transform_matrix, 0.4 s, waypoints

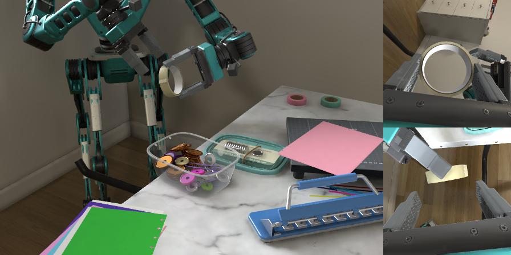R 562 64 908, 21 59 -78, 84 -51 -16, 94. L 587 124 861, 15 -93 -34, -4 -34 94, 84. Camera 1710 -60 1271, -88 18 -44, 20 98 -1
right matrix: 0.492 0.844 0.212 0.562 0.625 -0.512 0.589 0.064 0.605 -0.157 -0.780 0.908; gripper: 0.094
left matrix: 0.988 -0.036 0.151 0.587 0.130 -0.345 -0.930 0.124 0.085 0.938 -0.336 0.861; gripper: 0.084

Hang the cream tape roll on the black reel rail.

right matrix: 0.491 0.845 0.214 0.583 0.628 -0.513 0.586 0.111 0.604 -0.153 -0.782 0.859
left matrix: 0.989 -0.032 0.145 0.586 0.126 -0.337 -0.933 0.123 0.079 0.941 -0.330 0.862; gripper: 0.074
